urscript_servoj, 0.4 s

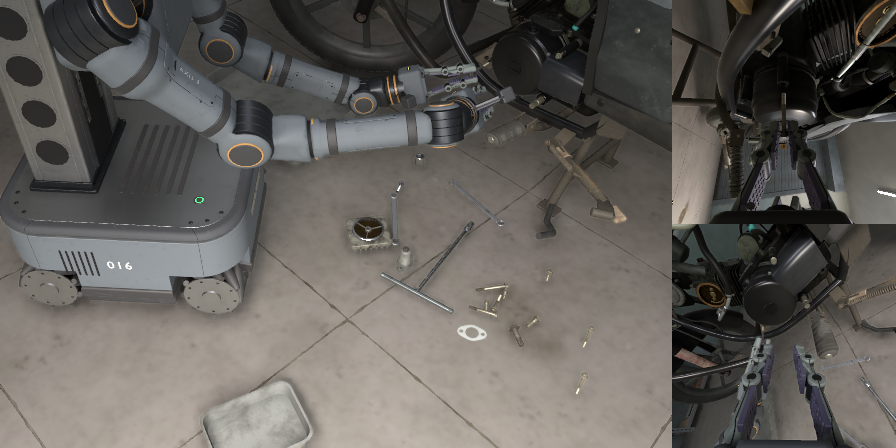R joints 33 -12 64 51 -64 162, 671 66 367, 41 83 -38, 42 -55 -72, 26. L joints 10 2 62 3 35 104, 665 237 315, 96 3 27, -27 26 93, 11. Torso joints 151. Camera 441 -1080 1190, -3 70 -72, 100 5 1
servoj([0.5745, -0.2040, 1.1127, 0.8897, -1.1188, 2.8243]) # right
rq_move(193) # right
servoj([0.1684, 0.0278, 1.0752, 0.0610, 0.6090, 1.8091]) # left
rq_move(229) # left
set_torso([0.151])

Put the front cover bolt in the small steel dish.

servoj([0.1527, 0.0199, 1.0931, 0.0584, 0.6085, 1.8033]) # left
rq_move(235) # left
